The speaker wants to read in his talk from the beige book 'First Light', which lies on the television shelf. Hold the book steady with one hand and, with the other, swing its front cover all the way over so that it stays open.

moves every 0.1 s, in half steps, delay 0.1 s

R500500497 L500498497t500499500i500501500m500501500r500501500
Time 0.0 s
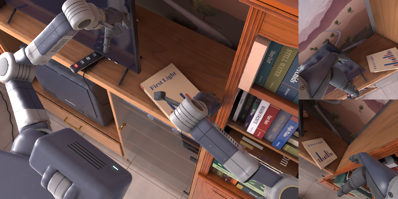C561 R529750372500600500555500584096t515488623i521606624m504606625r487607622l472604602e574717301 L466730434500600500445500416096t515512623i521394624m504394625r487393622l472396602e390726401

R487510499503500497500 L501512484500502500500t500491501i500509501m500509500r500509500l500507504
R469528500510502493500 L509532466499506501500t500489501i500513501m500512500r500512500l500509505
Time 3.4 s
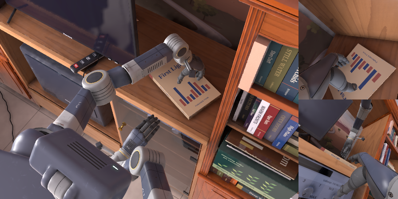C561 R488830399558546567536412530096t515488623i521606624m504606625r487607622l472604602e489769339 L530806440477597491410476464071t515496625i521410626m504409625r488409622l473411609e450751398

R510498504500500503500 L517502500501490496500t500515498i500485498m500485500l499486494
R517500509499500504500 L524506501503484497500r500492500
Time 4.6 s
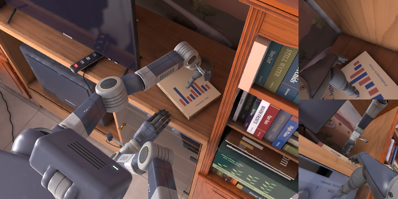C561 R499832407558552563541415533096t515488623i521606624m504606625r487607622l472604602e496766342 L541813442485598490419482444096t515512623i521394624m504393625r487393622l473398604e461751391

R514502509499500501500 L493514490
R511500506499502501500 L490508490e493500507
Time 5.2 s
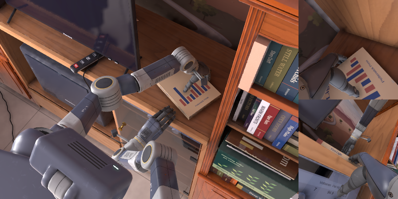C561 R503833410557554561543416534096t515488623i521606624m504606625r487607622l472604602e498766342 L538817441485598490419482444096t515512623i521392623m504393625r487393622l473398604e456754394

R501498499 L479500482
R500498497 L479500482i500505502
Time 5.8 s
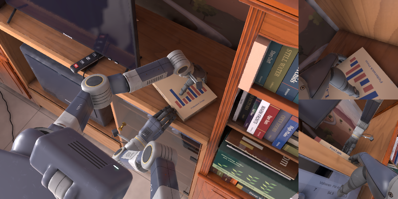C561 R503833410557554562542416534096t515488623i521606624m504606625r488606622l472604602e498766342 L534817437486599490419483444096t515513623i521391623m504391625r487392621l473398604e448756398

L496500493
R507498496 L499500487i500509503m501506501r500503501
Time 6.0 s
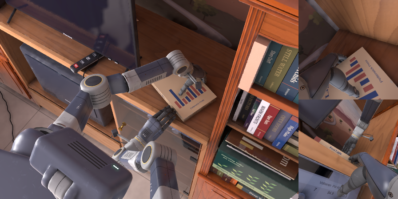C561 R503833410558554562542416534096t515488623i521606624m504605625r488606622l472604602e498767342 L534817437486598490419483444096t515513623i521391623m504391624r487392621l473398604e447756398

R511498492m500502500r500502500 L501500484i500510503m501506501
R514500489 L504500482i500510503
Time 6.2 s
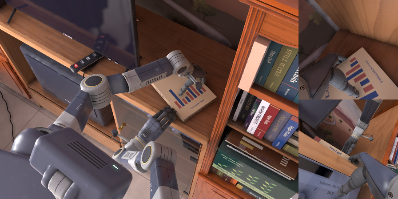C561 R503833410558553562542416534096t515488623i521606624m504605625r488606622l472604602e498766342 L534817437486599490419483444096t515513623i521391623m504392625r487393621l473398604e447756398

R514500489e521498501 L506500480
R513498493500500503500 L503500483i501509503m501505501
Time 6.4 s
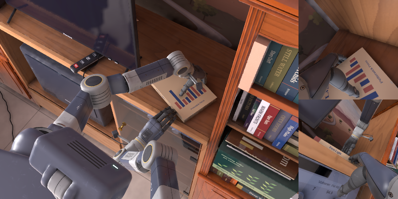C561 R504833409558553562542416534096t515488623i521606624m505605625r488606622l472604602e499766342 L534817436486599490419483444096t515513623i520393623m504393625r487393621l473398604e447756398

Rm499503500r499503499 Lm501505502
R508498500 Li501510503
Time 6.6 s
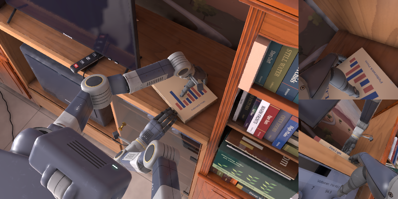C561 R504833408558553562542416534096t515488623i521606624m505605625r488606622l472604602e500766342 L535817435486599490419483444096t515513623i520393624m504393625r487394622l473398603e448756398

Rm499503500r499503499 Li501510503m501505501
Rm499504500 Li501510503
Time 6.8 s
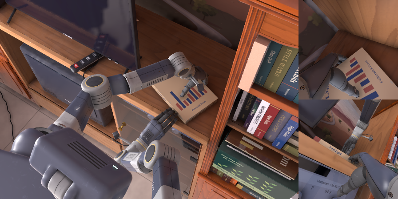C561 R505833408558553562542416533096t515488623i521606624m504605625r488606622l472604602e501766342 L535817435486599490419483444096t515512623i520393624m504393626r487394622l472398603e448756398

Rr499504499 L497502492i501510503
Li501511503r501500500
Li501512503
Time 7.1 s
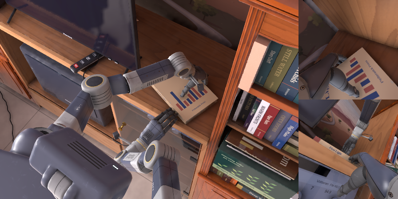C561 R505833408558553562542416533096t515488623i521606624m503605625r487606622l472604602e501766342 L535817435486599490419483444096t515512623i521394624m504394626r487394622l472398603e448756397

R507498501m500505500r500504498 L496502490i501513503r500499500
Li501513503m500504500
Rm501505500 Li500514503
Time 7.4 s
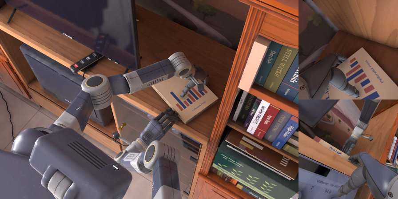C561 R505833407558553562542416533096t515488623i521606624m503605625r487607622l472604602e501766342 L536817435486599490419483444096t515512623i521395624m505394626r488394622l472398603e448757398

hold
Rm501506499r500501500
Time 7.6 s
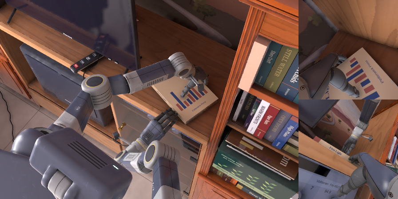C561 R505833407558553562542415533096t515488623i521606624m503605626r487608621l472604602e501766342 L536817435486599490419483444096t515512623i521395624m504395625r488393622l472397603e448757397

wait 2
Lm499503501
Rm501507499r500500501
Rm502507499
Rr500499501 Lm500502500
hold
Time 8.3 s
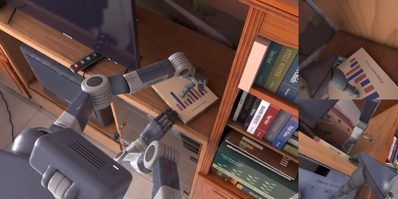C561 R505833407558553562542415533096t515488623i521606624m504606625r487608622l472604602e500766342 L536817435486599490419483444096t515512623i521395624m503394626r488393622l472397603e448757397

Rm501507499
hold
Rm500506499r501499500 Li501514504
Rr501498500 Lm501502501
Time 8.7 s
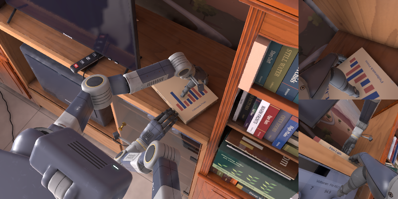C561 R505833407558553562542415533096t515488623i521606624m505607625r487608622l472604602e500766342 L536817435486599490419483444096t515512623i521395624m504394625r488393622l472397603e448757397

hold
hold
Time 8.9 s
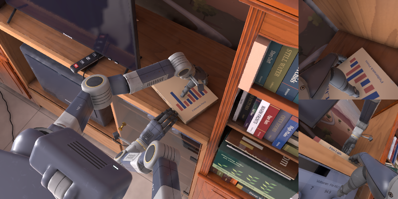C561 R505833407558553562542415533096t515488623i521606624m505606625r488606622l472604602e501766342 L536817435486599490419483444096t515512623i521395624m504394626r488393622l472397603e448757398

hold
Rm500506500r499501500 Li501514503m500502500
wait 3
Rm499506500
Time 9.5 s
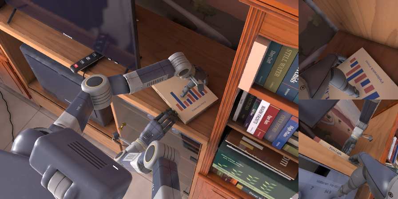C561 R505833407558553562542415533096t515488623i521606624m504606625r487607622l472604602e500766342 L536817435486599490419483444096t515512623i522395624m504394625r488393622l472397603e448757397

hold
hold
R508500503
hold
Rm500506499 Li500514504
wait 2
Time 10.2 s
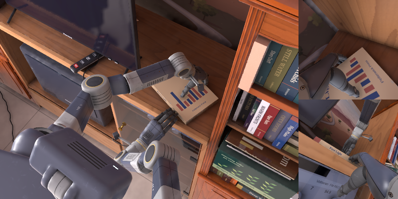C561 R505833407558553562542415533096t515488623i521606624m504606625r487607622l472604602e501766342 L536817435486599490419483444096t515512623i522395624m504394625r488393622l472397603e448757397

Rm501506499
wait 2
Lm499501499
Li499514503
Rm500506500
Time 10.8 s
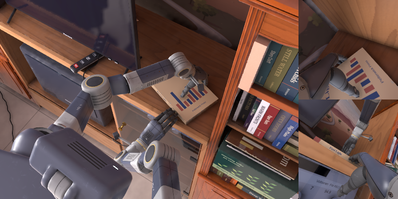C561 R505833407558553562542415533096t515488623i521606624m504607625r487607622l472604602e501766342 L536817435486599490419483444096t515512623i521394624m504394625r488393622l472397603e448757397

Rr501500500
Lm500501501
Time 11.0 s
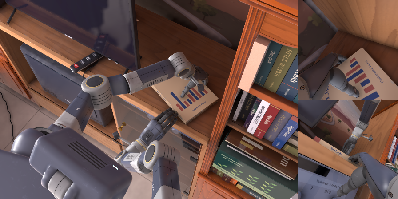C561 R505833407558553562542415533096t515488623i521606624m504607625r488607622l472604602e501766342 L536817435486599490419483444096t515512623i520395624m503394624r488393622l472397603e448757397

hold
Lm501502501
Rr499500500 Li501514504
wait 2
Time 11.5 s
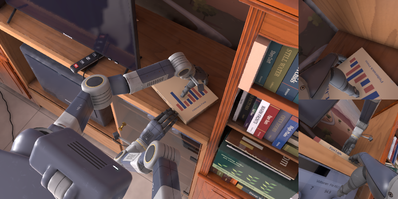C561 R505833407558553562542415533096t515488623i521606624m504607625r488607622l472604602e501766342 L536817435486599490419483444096t515512623i521394624m504394625r488393622l472397603e448757397

hold
Rm501506500
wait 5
Lm501502501
Rm500506499
